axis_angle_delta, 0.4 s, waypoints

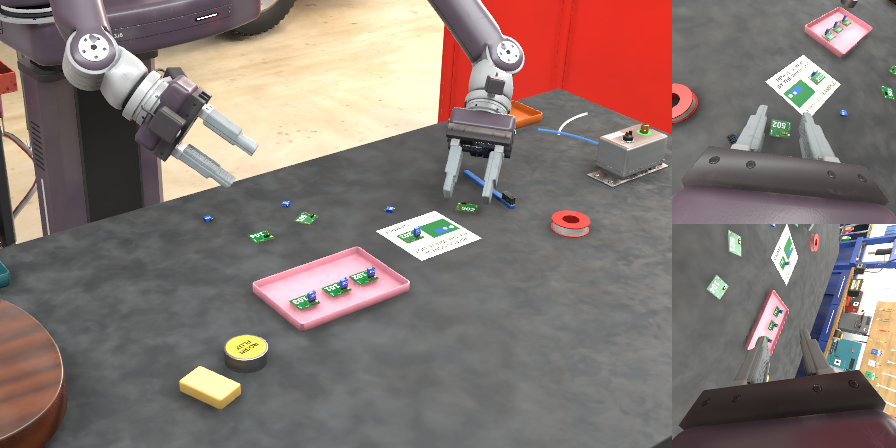R 585 -177 1004, 67 51 -54, 31 47 83, 44. L 674 170 891, 41 -66 -63, -84 -54 1, 46. Camera 1608 -882 1585, -67 57 -48, 64 77 2

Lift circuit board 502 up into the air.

right position: 0.0 0.0 0.0
left position: 0.0 0.1 -1.3; rotation: -0.28 -0.54 0.79 0.1
